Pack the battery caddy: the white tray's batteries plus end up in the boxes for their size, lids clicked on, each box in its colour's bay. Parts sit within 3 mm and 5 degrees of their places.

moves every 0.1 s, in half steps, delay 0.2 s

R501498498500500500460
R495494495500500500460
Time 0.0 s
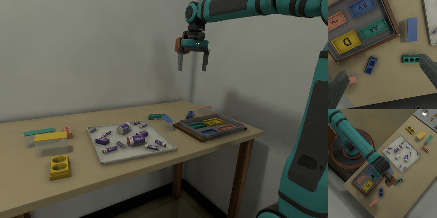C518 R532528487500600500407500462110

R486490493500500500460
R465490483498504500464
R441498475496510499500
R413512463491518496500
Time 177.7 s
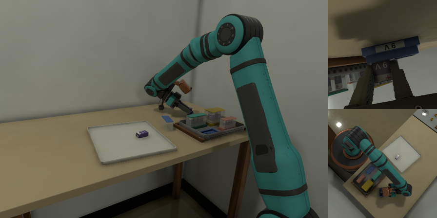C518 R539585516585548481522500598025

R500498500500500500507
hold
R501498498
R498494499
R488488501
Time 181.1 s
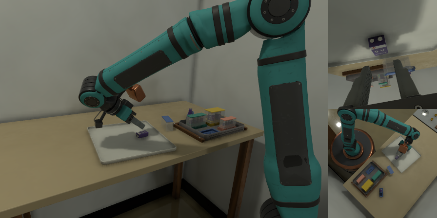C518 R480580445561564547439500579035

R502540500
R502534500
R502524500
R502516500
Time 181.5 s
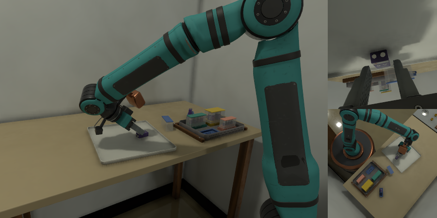C518 R480587446561564547439500579035

R502508500
hold
hold
R502498500500500500479
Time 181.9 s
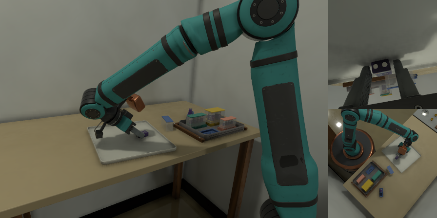C518 R480590446561564547439500579035

hold
hold
hold
hold
hold
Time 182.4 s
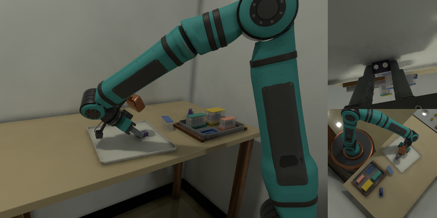C518 R480590446561564547439500579025

R501484498
R504470501499498502500
R513450511497492505500
R522438524494486508500
R531438536489476513500
R534448541485468516500
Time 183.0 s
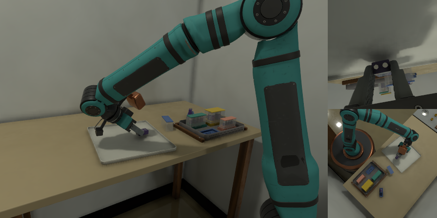C518 R480586446560565547438500578025

R537460545482462519500
R537466543482460519500
R537472543480458519500
R537474543477458518500
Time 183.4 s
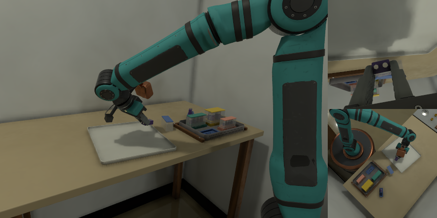C518 R485578453547573550426501567025

R535476543477458516500
R535478543476460514500
R535480543476460514500
R537480545474460512500
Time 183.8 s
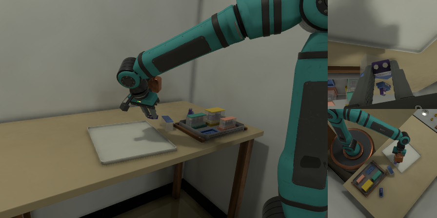C518 R491574460528583548412501548025

R537482545474458510500
R537482545473458508500
R537484545475458506500
R537484545474460504500
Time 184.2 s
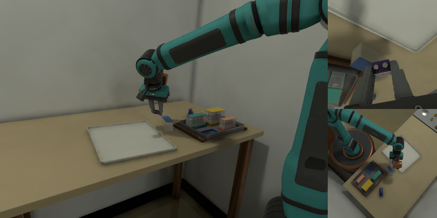C518 R497572467512591540404501527025

R538486547474460504500
R538486547472460502500
R538486547473460500500
R537488545472460496500
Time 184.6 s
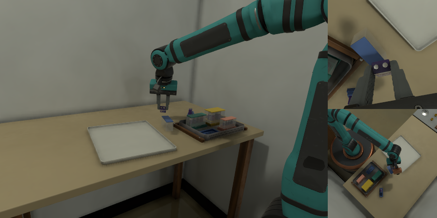C518 R502570475501596526400500504025

R537488545472460494500
R537490545472458494500
R537490545473458492500
R537490545473458492500
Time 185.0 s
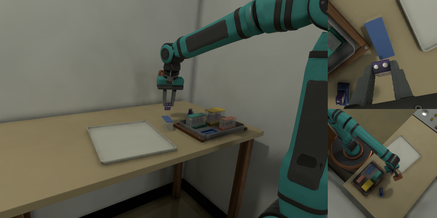C518 R509568483498600509402500478025

R537490545475460489500
R535490545475460487500
R538492547476460485500
R538492547476460483500
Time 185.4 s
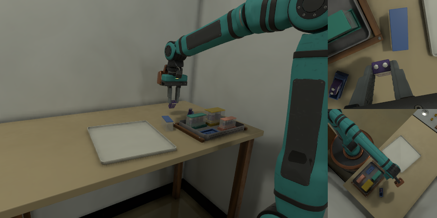C518 R514567490502600495409500458025

R538494547476460483500
R537494545477460481500
R537494545479460480500
R537494545480458478500
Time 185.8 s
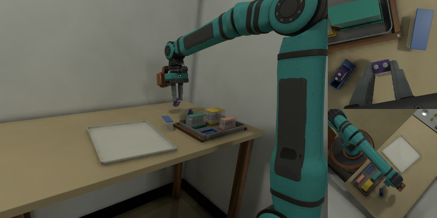C518 R520566498513598483421500439025

R537494545482458477500
R538496547482458477500
R537496545484460475500
R536496547486460475500
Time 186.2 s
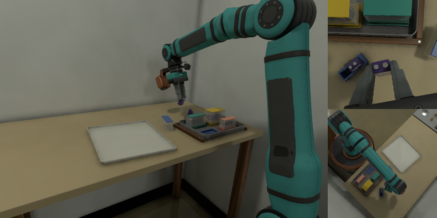C518 R526565507531592477440500420025

R538498547488460474500
R540500550490460474500
R548508559490462474500
R552518566492466475500
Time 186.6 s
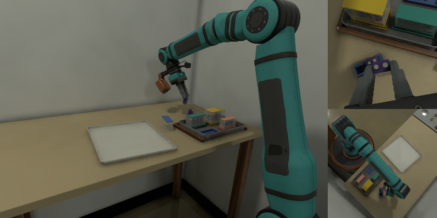C518 R531565513546586478457500410025

R543540554496476482500
R526560533
R511562512
R505552503500498500500
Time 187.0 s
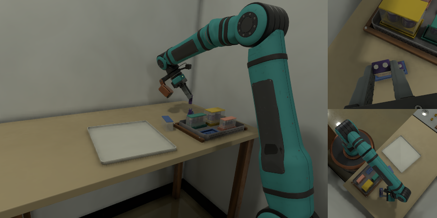C518 R539568523561578484475500403025

R502530500
hold
hold
hold
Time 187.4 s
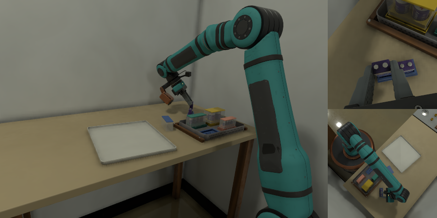C518 R540577525563577486478500402025

hold
R500502498
R500508498
R501516498
R502520500
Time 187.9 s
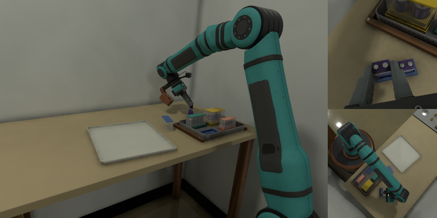C518 R540578525562577486478500403025

R502522500
R502522500
R501518498
R501512498
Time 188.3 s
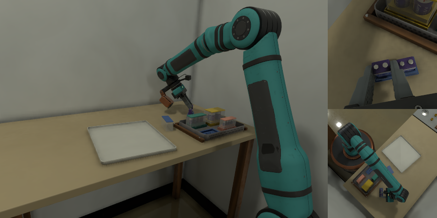C518 R540582525562577486478500403025

hold
hold
hold
R500498500
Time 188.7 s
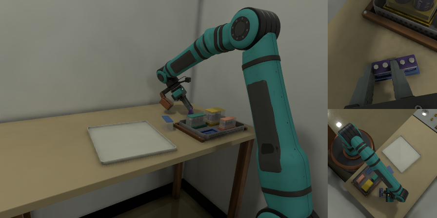C518 R540584525562577486478500403025

hold
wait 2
R501498498500500500510
R501498498500500500503
R500496498
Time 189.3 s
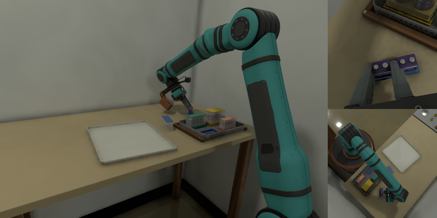C518 R540584525562577486478500403025

R492490502
R480482503
R460468503
R442456499500504502500
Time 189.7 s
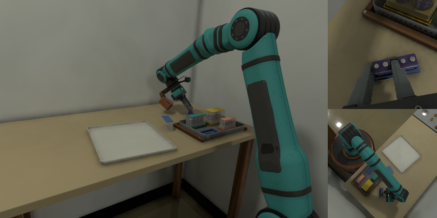C518 R539584525562577486478500403028

R439454477502514510500
R444462453506528517500
R455472439507536523500
R462480435510542526517
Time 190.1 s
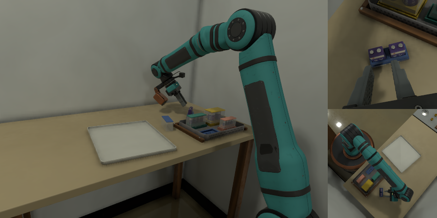C518 R530578524560578484474500403028

R466486434510542526500
R468488433512544526500
R470490431514544525500
R470492431516544525500
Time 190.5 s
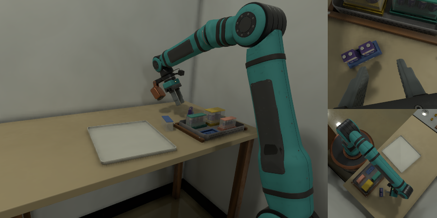C518 R524575514544587477453500412045

R470494431518544523500
R470496431520542522500
R470496433519542520500
R472498431521542520500
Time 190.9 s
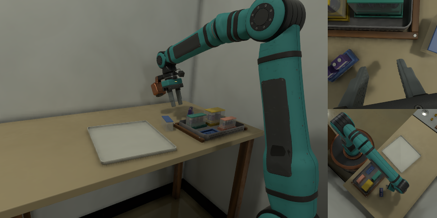C518 R519574503526594477433500426045

R472500433521542518500
R474502430523542517500
R474504432524542515500
R474504432524542513500
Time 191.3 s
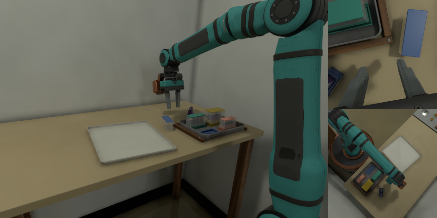C518 R513574490510598485415500447045

R475508438523538511500
R477512444518532508500
R483516455513520505500
R488518466507512504500
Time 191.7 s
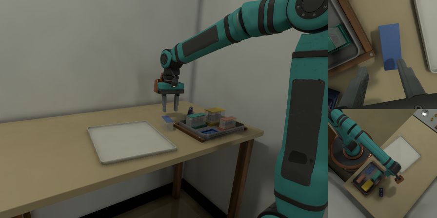C518 R509575481502600495406500465045

R495514481
R498508490
hold
hold
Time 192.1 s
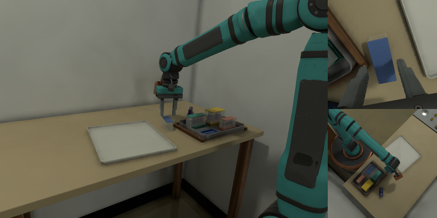C518 R507578476500600500404500472045

hold
R501506498
R501516498
R501528498
R501536498
